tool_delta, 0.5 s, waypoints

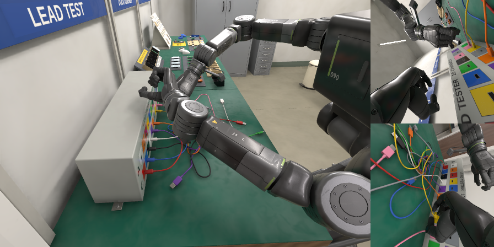R -42 376 688, -53 83 15, -23 2 -97, 6, tips 17 32 107, 18 62 108, 7 44 74, -10 40 66, -21 39 59. L -126 225 540, -91 -2 42, -42 22 -88, 10, tips 17 -29 106, 17 -65 108, 6 -43 75, -10 -40 66, -21 -39 60. Base. Camera 431, -1 56 83, 100 2 0

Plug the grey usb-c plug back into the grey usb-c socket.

R595423440531518562501t500499500i500500500m500500500r500500500l500500500 L500500500500500500501t500500500i500500500m500500500r500500500l500500500 B500500500
